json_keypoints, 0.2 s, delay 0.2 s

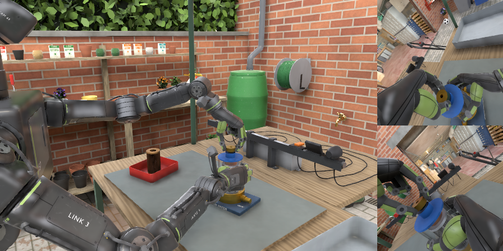R 653 104 134, 21 96 -20, 98 -21 0, 75, tips 16 1 124, 22 91 125, 5 92 125, -12 93 122, -27 91 109. L 654 102 211, -1 1 -100, -89 45 1, 23, tips 22 -27 124, 23 -67 126, 5 -64 125, -10 -42 56, -22 -42 51. Base. Camera 255 -746 540, 28 92 -26, 96 -29 -3
{"right": {"points": [628.6, -10.4, 158.7, 606.6, 114.5, 134.3, 699.9, 94.4, 134.2], "thumb": [15.9, 1.4, 124.1], "index": [21.6, 91.3, 125.4], "middle": [4.5, 92.4, 125.2], "ring": [-12.3, 93.3, 121.9], "little": [-27.0, 91.1, 108.5]}, "left": {"points": [654.3, 100.1, 330.5, 634.4, 111.7, 210.8, 672.9, 92.1, 210.3], "thumb": [22.1, -27.4, 124.2], "index": [23.2, -67.0, 126.0], "middle": [5.0, -64.4, 124.8], "ring": [-9.8, -42.4, 56.2], "little": [-21.8, -41.5, 51.2]}, "base": [0.0, 0.0, 0.000]}

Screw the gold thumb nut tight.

{"right": {"points": [628.4, -10.7, 159.3, 613.6, 112.6, 134.8, 692.3, 95.8, 134.6], "thumb": [16.7, 35.5, 121.2], "index": [19.8, 73.3, 125.4], "middle": [4.3, 84.3, 124.8], "ring": [-12.7, 87.5, 122.4], "little": [-27.6, 91.1, 108.4]}, "left": {"points": [654.0, 100.1, 330.2, 640.3, 108.0, 210.4, 666.2, 95.6, 210.1], "thumb": [14.0, -61.4, 109.1], "index": [20.5, -44.3, 117.9], "middle": [5.7, -48.9, 118.0], "ring": [-9.9, -42.6, 55.8], "little": [-21.4, -41.5, 51.2]}, "base": [0.0, -0.1, 0.000]}
